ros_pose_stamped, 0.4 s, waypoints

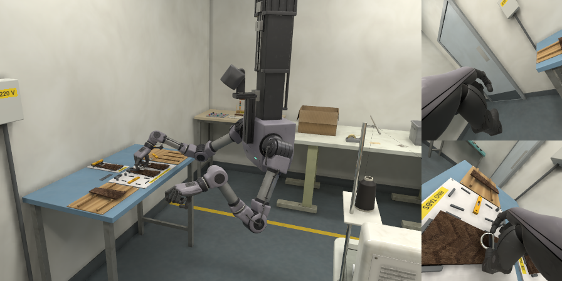R 645 -451 26, 13 0 -99, 82 56 11, 20, tips 16 23 108, 23 69 110, 5 45 62, -12 43 56, -28 40 51. L 548 301 132, 47 0 -88, -88 0 -47, 23, tips 15 -20 108, 23 -72 109, 5 -44 74, -11 -40 66, -27 -37 60. Base. Camera 727 1515 773, -25 -93 -28, -97 26 1
right_pose: {position: {x: 0.6451, y: -0.4512, z: 0.0259}, orientation: {x: 0.466, y: 0.882, z: 0.030, w: 0.059}}
right_gripper: {position: 0.0197}
right_thumb: {thumb_x: 0.0155, thumb_y: 0.0226, thumb_z: 0.1080}
right_index: {index_x: 0.0229, index_y: 0.0693, index_z: 0.1103}
right_middle: {middle_x: 0.0050, middle_y: 0.0453, middle_z: 0.0624}
right_ring: {ring_x: -0.0117, ring_y: 0.0426, ring_z: 0.0563}
right_little: {little_x: -0.0278, little_y: 0.0404, little_z: 0.0512}
left_pose: {position: {x: 0.5485, y: 0.3015, z: 0.1317}, orientation: {x: -0.686, y: 0.686, z: -0.172, w: 0.171}}
left_gripper: {position: 0.0230}
left_thumb: {thumb_x: 0.0152, thumb_y: -0.0200, thumb_z: 0.1081}
left_index: {index_x: 0.0232, index_y: -0.0721, index_z: 0.1094}
left_middle: {middle_x: 0.0050, middle_y: -0.0438, middle_z: 0.0740}
left_ring: {ring_x: -0.0113, ring_y: -0.0398, ring_z: 0.0661}
left_little: {little_x: -0.0270, little_y: -0.0374, little_z: 0.0597}
base: {forward: 0.0000, left: 0.0000, turn_left: 0.000}

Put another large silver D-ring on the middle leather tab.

right_pose: {position: {x: 0.6496, y: -0.4556, z: 0.0210}, orientation: {x: 0.471, y: 0.881, z: 0.031, w: 0.030}}
right_gripper: {position: 0.0045}
right_thumb: {thumb_x: 0.0164, thumb_y: 0.0280, thumb_z: 0.1059}
right_index: {index_x: 0.0230, index_y: 0.0635, index_z: 0.1082}
right_middle: {middle_x: 0.0050, middle_y: 0.0453, middle_z: 0.0623}
right_ring: {ring_x: -0.0115, ring_y: 0.0419, ring_z: 0.0570}
right_little: {little_x: -0.0276, little_y: 0.0405, little_z: 0.0512}
left_pose: {position: {x: 0.5484, y: 0.3013, z: 0.1317}, orientation: {x: -0.686, y: 0.686, z: -0.172, w: 0.171}}
left_gripper: {position: 0.0232}
left_thumb: {thumb_x: 0.0149, thumb_y: -0.0201, thumb_z: 0.1084}
left_middle: {middle_x: 0.0050, middle_y: -0.0438, middle_z: 0.0741}
left_ring: {ring_x: -0.0116, ring_y: -0.0398, ring_z: 0.0655}
left_little: {little_x: -0.0272, little_y: -0.0373, little_z: 0.0597}
